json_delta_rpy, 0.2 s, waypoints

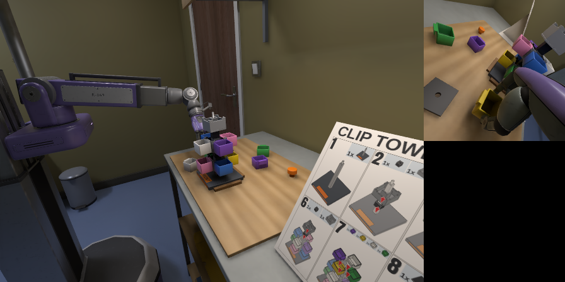R 618 -226 72, 0 0 -100, 6 -100 0, 24, tips 15 15 122, 15 75 123, 7 33 79, -8 30 72, -16 30 62. Base. Camera 342 -1020 395, 33 88 -34, 92 -38 -10

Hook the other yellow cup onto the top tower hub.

{"arm": {"position": {"x": -24.2, "y": -18.5, "z": 51.3}, "rotation": {"roll": 0.4, "pitch": -0.2, "yaw": 0.8}, "grip": 0.10, "thumb": {"thumb_x": 0.9, "thumb_y": 11.9, "thumb_z": -2.0}, "index": {"index_x": 1.2, "index_y": -12.3, "index_z": -1.3}, "middle": {"middle_x": 0.0, "middle_y": -1.0, "middle_z": -4.0}, "ring": {"ring_x": 0.0, "ring_y": -1.0, "ring_z": -4.0}, "little": {"little_x": 0.0, "little_y": 0.0, "little_z": -3.0}}}
